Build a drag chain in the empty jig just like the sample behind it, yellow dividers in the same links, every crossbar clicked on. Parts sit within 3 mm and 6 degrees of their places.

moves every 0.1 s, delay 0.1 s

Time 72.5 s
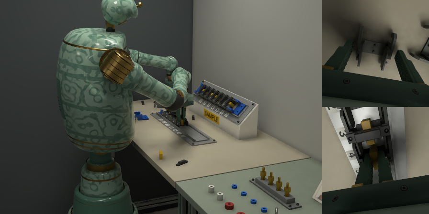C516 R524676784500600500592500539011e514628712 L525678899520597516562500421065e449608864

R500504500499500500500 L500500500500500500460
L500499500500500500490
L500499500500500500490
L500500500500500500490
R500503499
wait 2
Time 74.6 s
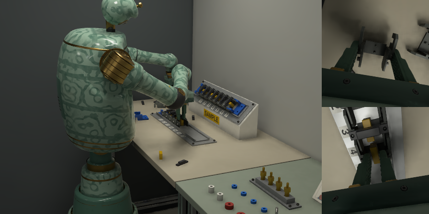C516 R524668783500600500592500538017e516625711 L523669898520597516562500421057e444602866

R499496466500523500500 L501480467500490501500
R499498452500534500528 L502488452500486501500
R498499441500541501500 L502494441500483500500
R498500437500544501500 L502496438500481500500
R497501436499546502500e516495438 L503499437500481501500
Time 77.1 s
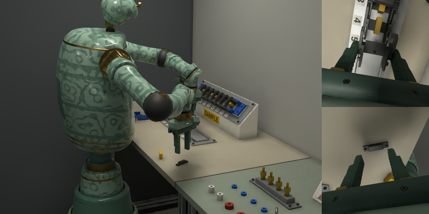C516 R521669673500600500431500427045e500604605 L530663773490597524592500539057e504605826

hold
L499499501
hold
L499499500
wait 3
R499505500500502500500 L499508499499501499500
R499510501500503500500 L499516499498502498500
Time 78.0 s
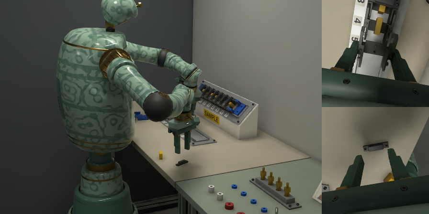C516 R521670673500600500431500428045e500604605 L530664773490597523592500538057e504606826

R498512501500503501500 L499518499
R499512501500502500500 L500514500
R499516500 L498510499500501500500
R500518500500501500500 L497508499
R500515500 L498509499500499500500
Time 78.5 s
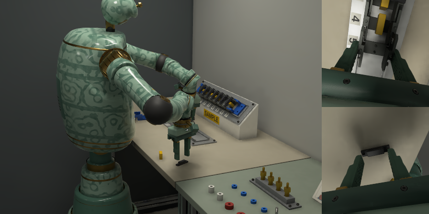C516 R521678673500600500428500430045e500608606 L530671773492597523593499536057e502612825

R500510500 L499510500500497500500
R499505500 L499508501
R499502500500500500460 L499505501
R499500500500500500460 L499505501
R500500500500500500464 L499506500e496508500
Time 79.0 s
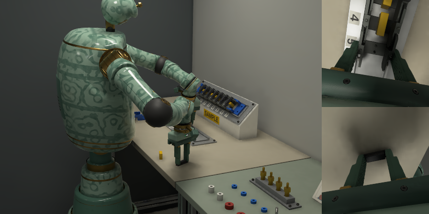C516 R521681674499600500428499430033e500609606 L530675773492597523592499538057e501615825

L499503500
hold
hold
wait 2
L499501500500500500510
L499500500500500500512
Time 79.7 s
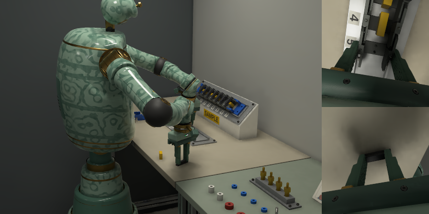C516 R521681674499600500428499430033e500609607 L530675774491597522592500538057e500616825

hold
R500497500500500499500 L500496500
R499483500 L500482500
R499468501 L499468502500499500500
R500465508 L498473508500495500500
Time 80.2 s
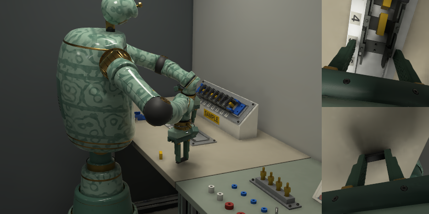C516 R521674674500600500428500430033e500607606 L530669774491597522592499539069e502610826

R501471518500502500500 L495487516500489500500
R503480535500504501500 L491496532499480499500
R504487550500505501500 L487498547498471499476e470496543
R504494560500506500500 L484499556497465498500e459497549
R505497565500507500500 L483500559497462498500
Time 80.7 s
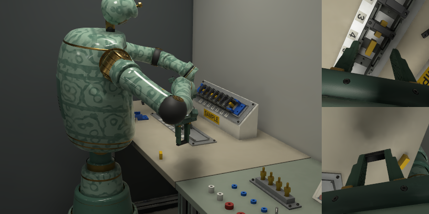C516 R523665693500600500423500436033e517612621 L525665792486598514569499572045e491606844

R505499565500507500500 L483500559498462497500
R505499565501507500500 L483500558499462497500
R504499565501507500500 L484499559499462497500
R505499565501507500500e518504565 L484500559499462497500
R505499565501507499500e511504564 L484500560500462497500
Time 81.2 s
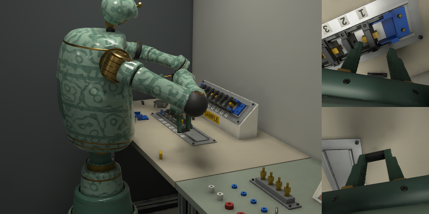C516 R525665727499600499416499446033e533615656 L516665824487599501507500600045e463600862

R505500564501507499500e505502562 L485500560501462497500
R505500565502507500500e501500562 L485500560502462497500
R505500564502507500500e496500561 L486500560502462497500
R505500561501506500500e490500558 L486500561502462497500
R505501556501506499500 L486500561503462497500
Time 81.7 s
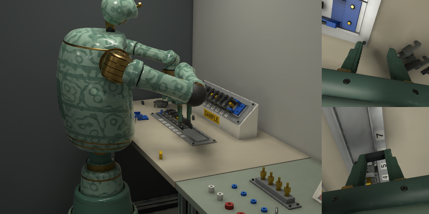C516 R527665761499600498410499457033e533614690 L508665856494600495441500580045e441593867

R503503542502505499500 L486499561503463498500
R502504526 L485500561504463498500
R502503511 L486501558504464498500
L488503553504467499500
L491505540503475499500
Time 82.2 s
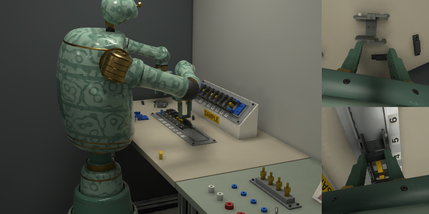C516 R528666774500600500408500460033e528614701 L500666887499600498404500527045e434590867

L494506525503485500500
L497504511502493500500
hold
hold
hold
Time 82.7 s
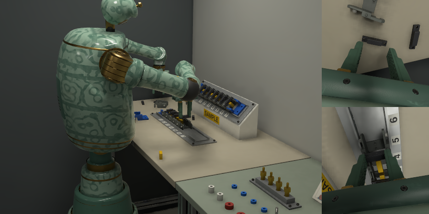C516 R528666774500600500408500460033e528614701 L499668894500600500401500513045e435591867

R500500500
hold
L501499499
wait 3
R500502499500501500500 L500503503
R500504499 L500507505
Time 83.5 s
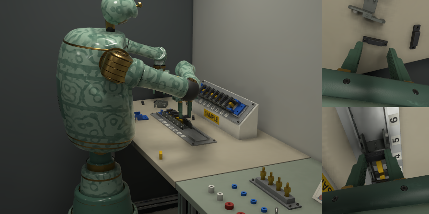C516 R528666774500600500408500461033e528614701 L499668894500600500401500513045e435591867

R500506499 L500512504
R500506500 L499515501500500499500
R500507500 L499518500
R499509500 L499518500
R499512499 L500515500
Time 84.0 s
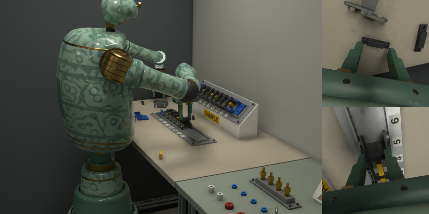C516 R528670774500600500408500461033e527617701 L499675896500600500401500513045e438594867

R500513499 L500510499
R500514499499501500500 L500505500
R500512499 L500503500500500500460
R500504499 L501502501500500500460
R499497499 L501501501500500500466
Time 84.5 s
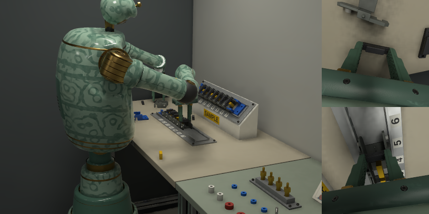C516 R528671774500600500408500461033e527617702 L499679895501600500401501513033e439595867

R499495499500500500500
R500495500 L500500500
hold
hold
hold
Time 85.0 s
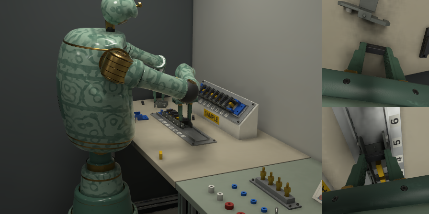C516 R528669774500600500408500462033e527616701 L499679896501600500401501513033e439595867

hold
R499502501
R499504501500500500510
R499503501500500500508
hold
hold
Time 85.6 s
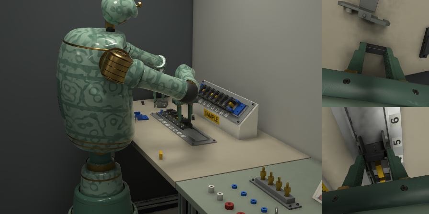C516 R528671774500600500408500461041e527617702 L499679896501600500401501513033e439595867

R500498499 L500498500
R500490499 L500483500
R500479498 L500467498
R499467492 L501464492500505500500
R498460483 L503471482500512501500
R499466466 L508481466499523501500
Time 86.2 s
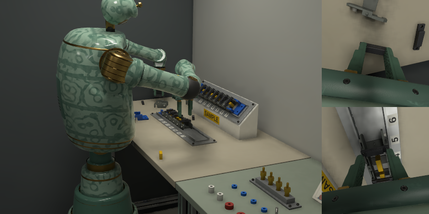C516 R528660772500600500408500462041e531609699 L499668893501600500402501518033e434591867

R499478451500500500535e517488455 L511488451499532500500
R498490440e513497444 L513494441499539500500
R497497437e508500441 L513497437499542500500
R497500436e503500439 L514500436499543500500
R497501436e498499438 L514500436499543500500
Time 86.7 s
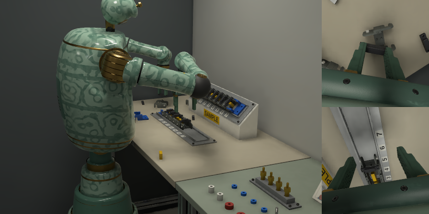C516 R528652745501600501408501462076e538606670 L506663866500600501431500573033e436591867

R498501435e492499437 L515499436499543500500
R498501434e486499436 L515499436499543500500
R497500435e480499436 L514500436499543500500
R497500436 L514500437499542501500e540513492
R497501438 L514500437499542501500
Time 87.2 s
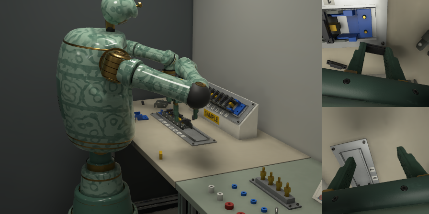C516 R527652712500600501408501462076e529606636 L514663832500600500503500600033e453598865

R497501443 L515499437499543500500
R498501458 L514500437499543500500
R499500473 L514500438499542500500
R499500487 L514501440499540500500
L513501445499537499500
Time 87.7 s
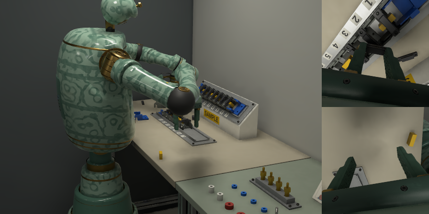C516 R526652690500600501408500462076e517603618 L522663799499600500572501569033e478606853

R500500499 L510502459500527499500
L506503475500517499500
L502503489499508500500
hold
hold
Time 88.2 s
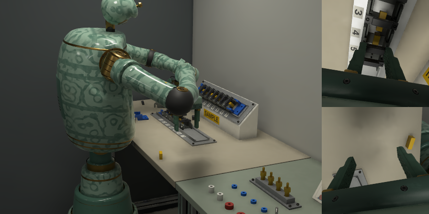C516 R526653689500600500408500462076e517603618 L526665784500600500592500539033e487609845

L500499500
L500500500
L500504500501500499500
L500509500
L500510500
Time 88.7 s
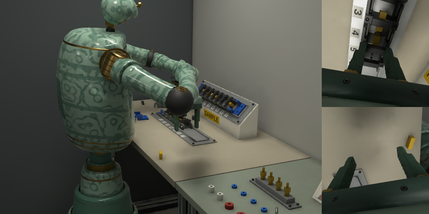C516 R526652689500600500408500462076e517603618 L526667784501600500592499539033e487610845

L500509500
L500512500
L500514500
L499515500
L499512500
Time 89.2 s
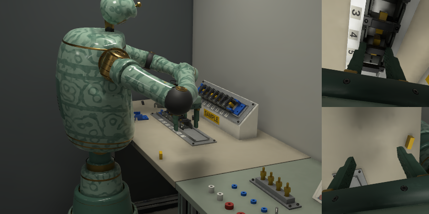C516 R526652689500600500408500462076e517603618 L526669784501600500592499539033e486612844

L499504500
L499496500
L500494500
hold
hold
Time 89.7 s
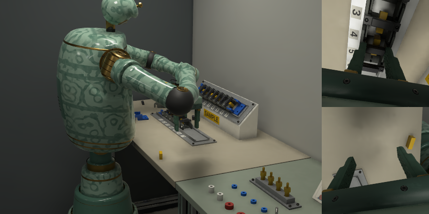C516 R526652689500600500408500462076e517603618 L526668784501600500592499539033e487611845

hold
hold
L499499500
L499500500
L499503501
